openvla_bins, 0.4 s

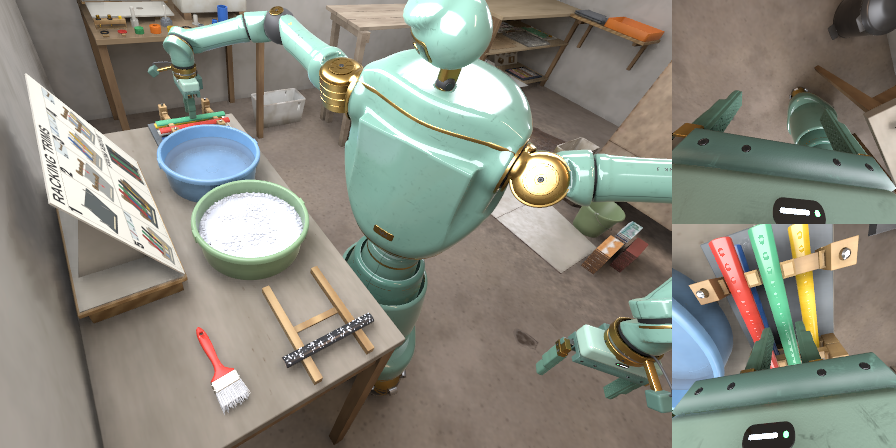R -470 -364 1186, -14 69 70, -53 -66 54, 32. L 426 274 649, -15 70 70, -95 -31 10, 110. Base. Camera 1520, 15 -69 -70

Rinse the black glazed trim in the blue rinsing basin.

149 143 79 128 128 128 74 128 128 128 128 128 128 255 128 128 128
